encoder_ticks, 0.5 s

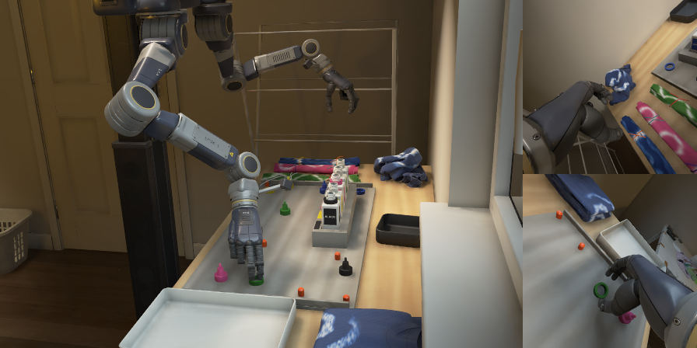R joints 82 63 -135 91 15 -70 128, 343 -443 47, 1 0 -100, 26 -97 1, 50, tips 15 14 124, 24 79 125, 6 79 125, -10 40 66, -22 39 59. L joints 88 49 -72 90 63 -70 -26, 461 424 229, 0 0 -100, -97 26 0, 60, tips 15 -9 124, 24 -84 125, 7 -84 125, -10 -40 66, -22 -39 60. Torso joints 734. Base. Camera 652 -1601 674, -22 92 -32, 97 22 -5
2983,2766,509,3086,2223,1256,3507,50,15,14,124,24,79,125,6,79,125,-10,40,66,-22,39,59,3053,2603,1229,3077,2768,1251,1752,60,15,-9,124,24,-84,125,7,-84,125,-10,-40,66,-22,-39,60,734,0,0,2048

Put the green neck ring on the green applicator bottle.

2998,2710,523,3032,2189,1273,3474,31,15,23,124,24,69,125,6,69,125,-10,40,66,-21,39,59,3053,2603,1229,3077,2768,1250,1752,60,15,-9,124,24,-84,125,7,-84,125,-10,-40,66,-21,-39,60,734,0,0,2048
